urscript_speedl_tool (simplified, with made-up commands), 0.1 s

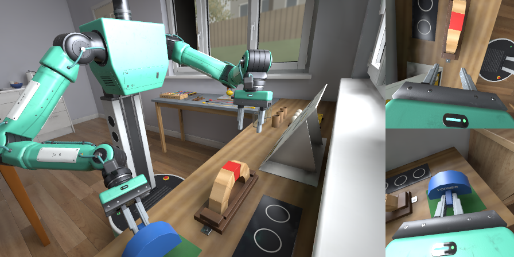R -142 362 301, 51 58 -64, -79 1 -62, 16. L 172 236 570, -11 98 -15, -79 0 61, 54. Base. Camera 430, -3 37 93, 100 8 0

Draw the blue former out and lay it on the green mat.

right: speedl(in_tool([-0.028, 0.002, 0.020, -0.06, 0.04, -0.01]), a=5)
right: rq_move(254)
left: speedl(in_tool([0.000, 0.000, 0.000, 0.00, 0.00, 0.00]), a=5)
left: rq_move(130)
set_base([0.000, 0.000, 0.00])
